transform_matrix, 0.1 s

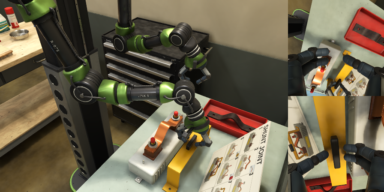R 548 -12 978, -8 0 -100, -100 0 8, 30, tips 0 -24 129, 12 23 131, -12 23 130. L 429 218 1082, 0 0 -100, 94 34 0, 28, tips 0 23 129, 12 -22 131, -12 -22 131. Base. Camera 755 -584 1683, -47 63 -62, 81 58 -2
right matrix: 0.000 -0.997 -0.079 0.548 -1.000 0.000 0.002 -0.012 -0.002 0.079 -0.997 0.978; gripper: 0.030; thumb: 0.000 -0.024 0.129; index: 0.012 0.023 0.131; middle: -0.012 0.023 0.130
left matrix: -0.342 0.940 0.003 0.429 0.940 0.342 0.001 0.218 -0.001 0.003 -1.000 1.082; gripper: 0.028; thumb: 0.000 0.023 0.129; index: 0.012 -0.022 0.131; middle: -0.012 -0.022 0.131
base: 0.000 0.000 0.000

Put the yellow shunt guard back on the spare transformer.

right matrix: 0.000 -0.997 -0.078 0.549 -1.000 0.000 0.003 -0.012 -0.003 0.078 -0.997 0.978; gripper: 0.027; thumb: 0.000 -0.021 0.129; index: 0.012 0.021 0.130; middle: -0.012 0.021 0.130
left matrix: -0.342 0.940 0.003 0.429 0.940 0.342 0.000 0.218 -0.001 0.003 -1.000 1.082
